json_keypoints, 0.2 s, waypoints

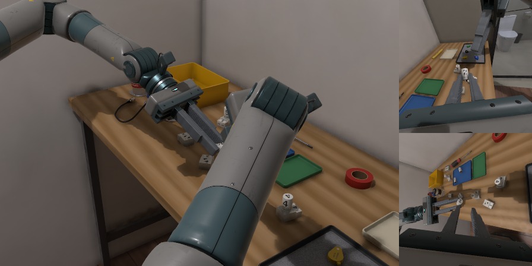R 595 281 975, -18 71 -68, 31 -62 -72, 33. L 561 369 931, 70 -52 -49, -59 -80 -1, 20. Camera 584 -402 1392, -7 87 -49, 100 8 1
{"right": {"points": [616.7, 195.5, 1056.8, 587.0, 297.0, 994.2, 603.7, 264.0, 955.6]}, "left": {"points": [476.4, 430.8, 989.8, 549.1, 352.9, 931.2, 572.6, 384.7, 931.4]}}

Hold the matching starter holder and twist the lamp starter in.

{"right": {"points": [621.6, 194.9, 1052.1, 581.9, 297.3, 996.8, 595.3, 266.1, 955.4]}, "left": {"points": [477.0, 431.9, 986.4, 548.3, 351.4, 932.1, 562.5, 365.9, 933.0]}}
